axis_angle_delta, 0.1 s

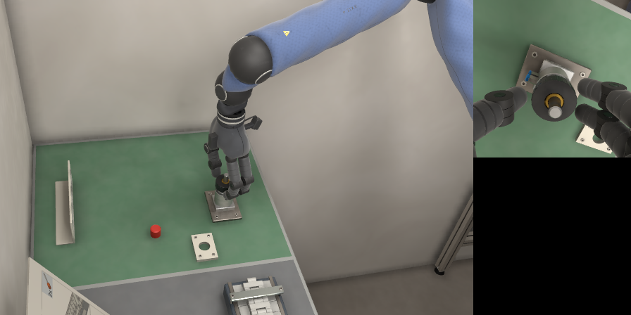R 718 -349 88, -1 0 -100, -75 67 1, 52, tips 0 -38 176, 15 36 178, -15 37 178. Base. Camera 522 580 1007, 14 -73 -66, -96 -26 9

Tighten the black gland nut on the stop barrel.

position: 0.0 0.1 0.0; rotation: 0.00 0.00 1.00 23.0; gripper: 5.2; thumb: 0.0 0.0 0.0; index: 0.0 0.0 0.0; middle: 0.0 -0.1 0.0
base: 0.0 0.0 0.0
